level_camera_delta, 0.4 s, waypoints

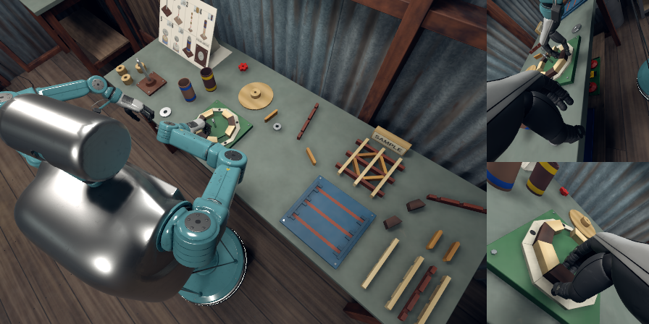R -287 923 615, 6 100 6, 68 -9 73, 23, tips 15 27 124, 21 65 125, 4 65 125. L -546 877 692, 0 100 0, -99 0 11, 40, tips 15 -19 124, 21 -74 125, 4 -75 125. Base. Camera 967, -10 88 46, 99 12 0

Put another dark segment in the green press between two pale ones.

R501503501494500506485t502520494i499487496m500492497 L500500500500500500501t500499500i501500500m500500500 B500500500
